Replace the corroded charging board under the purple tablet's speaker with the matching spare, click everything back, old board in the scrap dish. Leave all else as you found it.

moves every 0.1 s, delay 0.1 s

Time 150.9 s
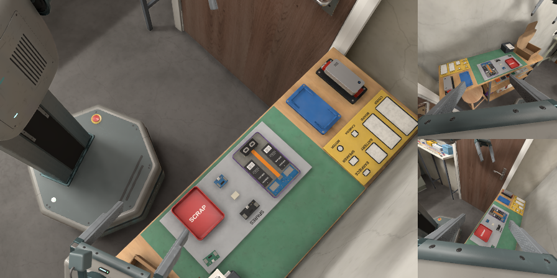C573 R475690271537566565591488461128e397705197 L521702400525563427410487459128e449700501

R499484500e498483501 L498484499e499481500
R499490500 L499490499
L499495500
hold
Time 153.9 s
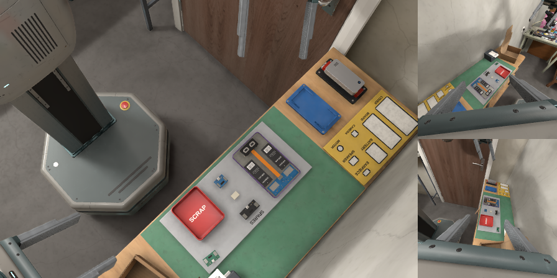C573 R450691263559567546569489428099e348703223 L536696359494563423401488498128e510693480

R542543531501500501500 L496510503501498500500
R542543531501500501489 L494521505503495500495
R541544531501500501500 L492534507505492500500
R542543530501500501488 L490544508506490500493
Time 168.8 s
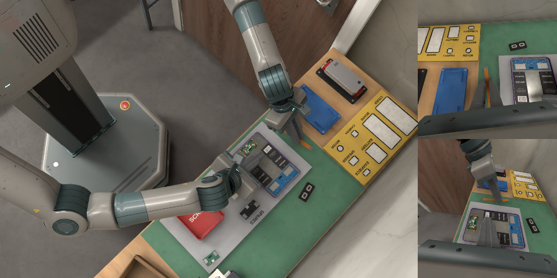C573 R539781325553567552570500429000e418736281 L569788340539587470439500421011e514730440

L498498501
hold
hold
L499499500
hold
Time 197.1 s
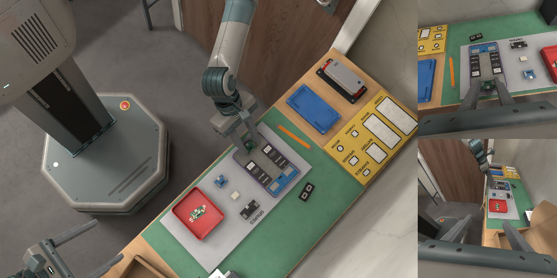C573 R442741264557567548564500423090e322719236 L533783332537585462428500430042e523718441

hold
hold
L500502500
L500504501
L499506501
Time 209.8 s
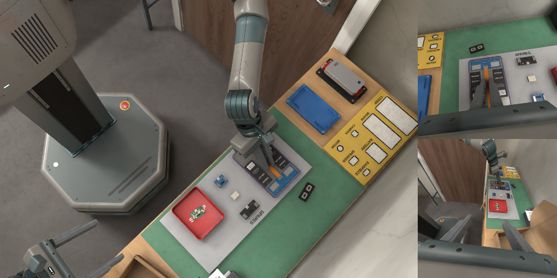C573 R442741264557567548564500423090e322719236 L545785319535587465429500430011e527719427

L499499501500500500507
hold
hold
hold
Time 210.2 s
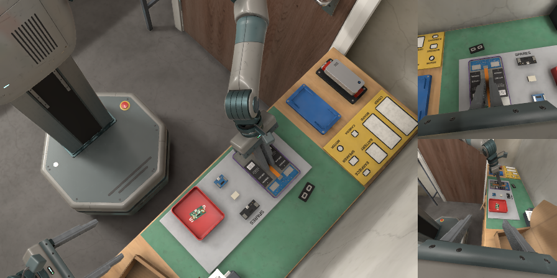C573 R442741264557567547564500423090e322719236 L545785319535587465429500430011e527719427

hold
L500497500
L502487499
L507477495500499500500
L521475486499496499500
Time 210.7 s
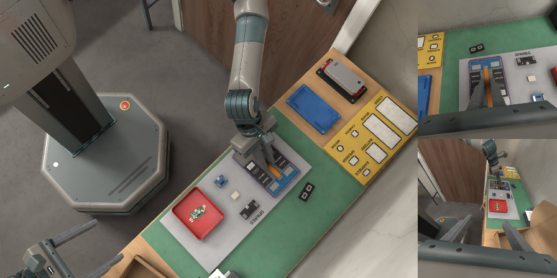C573 R442741264557567548564500423090e322719236 L545784319535587465429500430018e527719427

L535480475499493499500
L547489467499490499500e507500459
L553494462499489499540
L554497462499489498540
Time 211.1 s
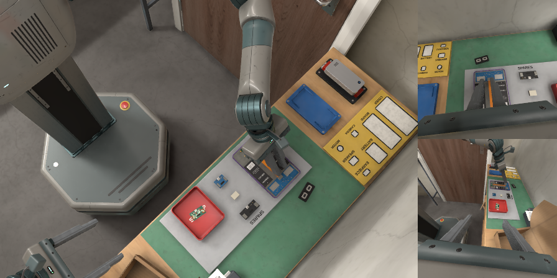C573 R442741264557567547564500423090e322719236 L554777312537587466433500425018e529718420

L551500465499489498540
L538508474499492498515
L524515484499495499500
L510515494
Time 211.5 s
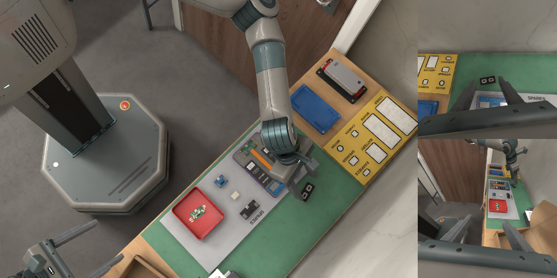C573 R442741264557567548564500423090e322719236 L572778300542586471443500418065e530719403

L504509499499499499500
hold
hold
hold
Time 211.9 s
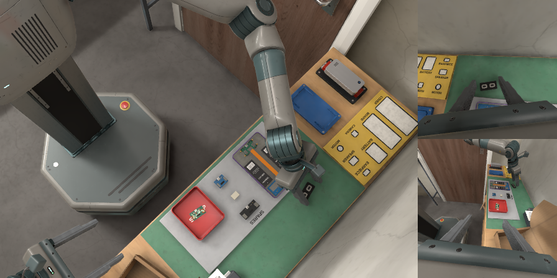C573 R442741264557567547564500423090e322719236 L574782299543585471445500417065e529720402

hold
L499505500
L499511500
L499515500
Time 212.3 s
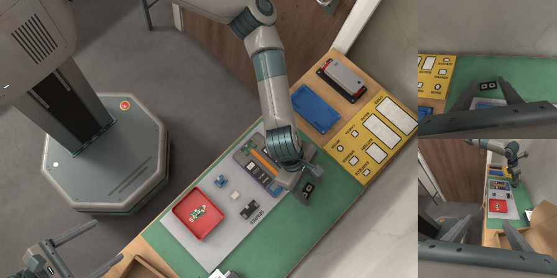C573 R442741264557567548564500423090e322719236 L574783298543585471444500417065e528721402

L499515501
hold
hold
L500500501
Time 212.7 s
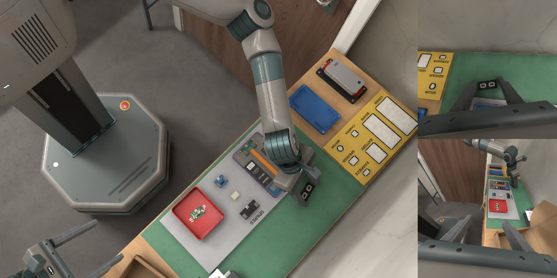C573 R442741264557567548564500423090e322719236 L574787298543585471444500417065e527722401

hold
hold
L499499501500500500460
L499499501500500500460
L499499501500500500460
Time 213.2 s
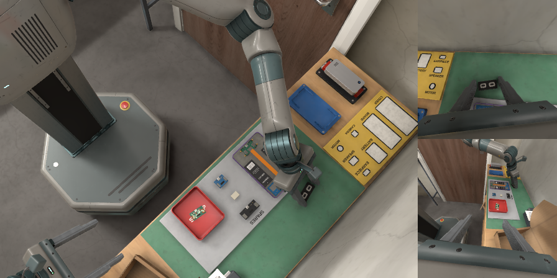C573 R442741264557567548564500423090e322719236 L574787299543585471444500417055e527722402

L500499501500500500490
L500493501500500500490
L499482501500500500490
L493472506500501500500
L481469515500503500500
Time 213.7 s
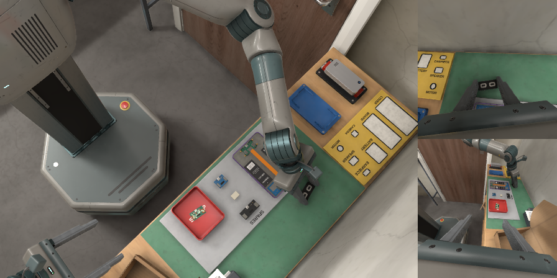C573 R442741264557567548564500423090e322719236 L574786299543585471444500417054e528722402

L468474526500504500500
L457484535500506500500e503493541
L451493539500507500500
L448499542500508500500
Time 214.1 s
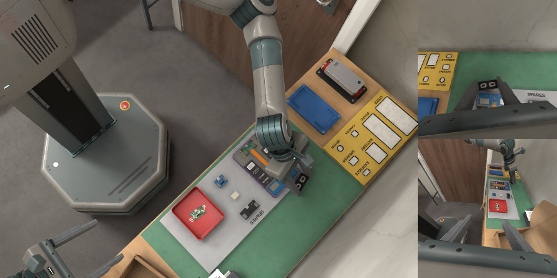C573 R442741264557567548564500423090e322719236 L566777305543585469441500419054e529719411

L446500542500508501500
L446500542500508501500
L447500541501508501500
L449501541501507501500
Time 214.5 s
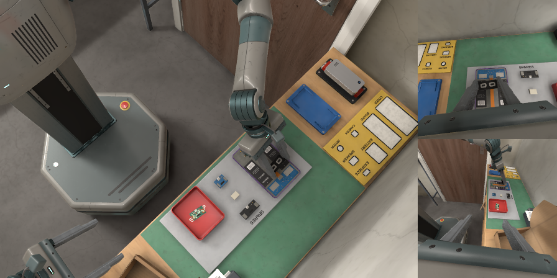C573 R442741264557567548564500423090e322719236 L547777320539585465434500425054e527717430

L457505534501506500500e494494531
L470513524500504500500
L483516513
hold
